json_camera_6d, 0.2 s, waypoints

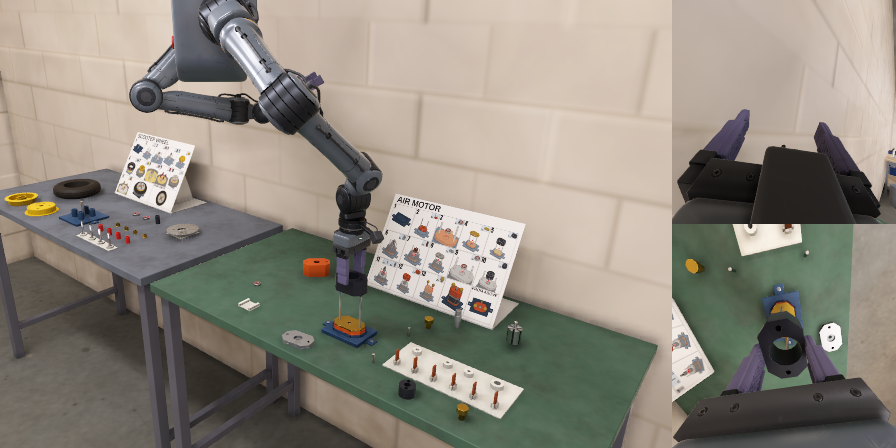R 38 130 1428, -2 94 35, -63 27 -73, 55. L -65 -477 1837, 85 -52 -1, 20 35 -92, 94. Base. Camera 1640, 2 -94 -35
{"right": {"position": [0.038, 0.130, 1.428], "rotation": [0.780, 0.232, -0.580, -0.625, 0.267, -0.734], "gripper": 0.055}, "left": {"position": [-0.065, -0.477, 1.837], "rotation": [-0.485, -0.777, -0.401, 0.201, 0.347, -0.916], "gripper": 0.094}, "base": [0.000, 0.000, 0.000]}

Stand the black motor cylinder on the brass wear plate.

{"right": {"position": [0.038, 0.142, 1.431], "rotation": [0.781, 0.231, -0.581, -0.625, 0.268, -0.733], "gripper": 0.045}, "left": {"position": [-0.064, -0.477, 1.837], "rotation": [-0.484, -0.778, -0.401, 0.201, 0.347, -0.916], "gripper": 0.094}, "base": [0.000, 0.000, 0.000]}
